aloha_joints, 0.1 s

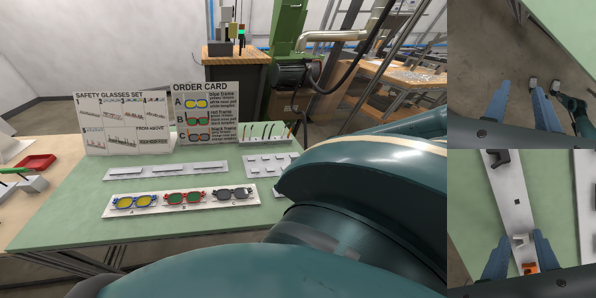R joints 47 121 -97 124 -95 40 -52, 142 -507 26, 2 2 -100, 82 -57 0, 33. L joints 94 62 -100 100 -89 83 -147, 461 324 131, 0 0 -100, -9 -100 0, 32. Torso joints 470. Base. Head -40 42. Camera 94 -53 525, 57 -47 -67, -64 -77 0
[1.641, 1.081, -1.742, 1.748, -1.557, 1.451, -2.566, 0.29, 0.826, 2.117, -1.701, 2.157, -1.663, 0.703, -0.913, 0.30, 0.470, 0.000, 0.000, 0.000, -0.691, 0.734]

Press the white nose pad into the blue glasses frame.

[1.641, 1.080, -1.743, 1.748, -1.557, 1.451, -2.566, 0.29, 0.826, 2.117, -1.701, 2.157, -1.664, 0.702, -0.912, 0.30, 0.470, 0.000, 0.000, 0.000, -0.690, 0.734]
